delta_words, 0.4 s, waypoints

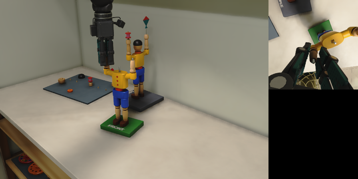R -115 318 1040, -1 100 0, 29 0 -96, 24. Base. Camera 598, -1 39 92, 100 3 0

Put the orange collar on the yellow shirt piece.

R left 2 up 51 away 4 B500500500
